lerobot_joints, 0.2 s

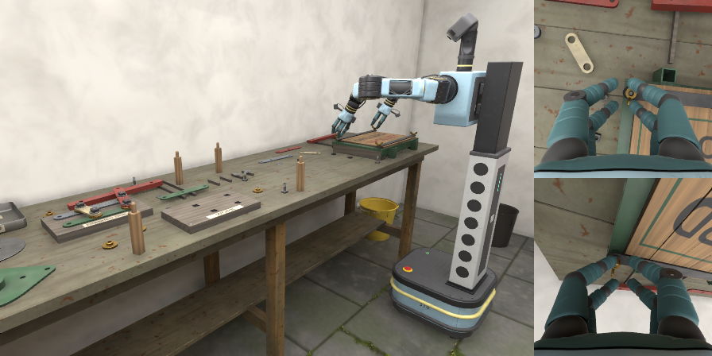R joints 88 52 -95 107 -111 63 131, 556 -174 925, 43 15 -89, -32 95 0, 13, tips 19 -16 131, 19 14 131, -19 14 131, -19 -14 131. L joints 96 54 -104 109 -116 68 -21, 554 221 927, 46 5 -89, 12 -99 0, 11, tips 19 14 131, 19 -14 131, -19 -14 131, -19 16 132. Torso joints 677. Base. Camera -524 1778 1262, 69 -66 -30, -70 -72 0
{"right_j1.pos": 87.6, "right_j2.pos": 52.1, "right_j3.pos": -94.6, "right_j4.pos": 106.7, "right_j5.pos": -111.0, "right_j6.pos": 62.8, "right_j7.pos": 131.0, "right_grip.pos": 12, "right_thumb_x.pos": 18.6, "right_thumb_y.pos": -15.6, "right_thumb_z.pos": 131.1, "right_index_x.pos": 18.6, "right_index_y.pos": 13.8, "right_index_z.pos": 131.0, "right_middle_x.pos": -18.6, "right_middle_y.pos": 13.6, "right_middle_z.pos": 131.1, "right_ring_x.pos": -18.6, "right_ring_y.pos": -13.9, "right_ring_z.pos": 130.9, "left_j1.pos": 95.8, "left_j2.pos": 53.6, "left_j3.pos": -104.3, "left_j4.pos": 109.2, "left_j5.pos": -116.2, "left_j6.pos": 67.9, "left_j7.pos": -20.5, "left_grip.pos": 10, "left_thumb_x.pos": 18.8, "left_thumb_y.pos": 13.5, "left_thumb_z.pos": 130.6, "left_index_x.pos": 18.6, "left_index_y.pos": -13.7, "left_index_z.pos": 131.0, "left_middle_x.pos": -18.6, "left_middle_y.pos": -13.9, "left_middle_z.pos": 131.1, "left_ring_x.pos": -18.6, "left_ring_y.pos": 16.5, "left_ring_z.pos": 131.9, "t1.pos": 677.1, "forward.pos": 0.0, "left.pos": 0.0, "turn_left.pos": 0.0}

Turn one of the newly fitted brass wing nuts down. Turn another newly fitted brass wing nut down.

{"right_j1.pos": 87.2, "right_j2.pos": 46.0, "right_j3.pos": -94.1, "right_j4.pos": 101.5, "right_j5.pos": -111.1, "right_j6.pos": 63.4, "right_j7.pos": 131.9, "right_grip.pos": 11, "right_thumb_x.pos": 18.6, "right_thumb_y.pos": -13.3, "right_thumb_z.pos": 130.7, "right_index_x.pos": 18.6, "right_index_y.pos": 13.6, "right_index_z.pos": 131.0, "right_middle_x.pos": -18.6, "right_middle_y.pos": 13.7, "right_middle_z.pos": 131.1, "right_ring_x.pos": -18.6, "right_ring_y.pos": -13.8, "right_ring_z.pos": 130.8, "left_j1.pos": 95.2, "left_j2.pos": 53.6, "left_j3.pos": -104.0, "left_j4.pos": 103.5, "left_j5.pos": -114.3, "left_j6.pos": 65.6, "left_j7.pos": -26.1, "left_grip.pos": 10, "left_thumb_x.pos": 18.8, "left_thumb_y.pos": 13.4, "left_thumb_z.pos": 130.6, "left_index_x.pos": 18.6, "left_index_y.pos": -13.8, "left_index_z.pos": 131.0, "left_middle_x.pos": -18.6, "left_middle_y.pos": -14.0, "left_middle_z.pos": 131.0, "left_ring_x.pos": -18.6, "left_ring_y.pos": 13.5, "left_ring_z.pos": 131.2, "t1.pos": 677.1, "forward.pos": 0.0, "left.pos": 0.0, "turn_left.pos": 0.0}
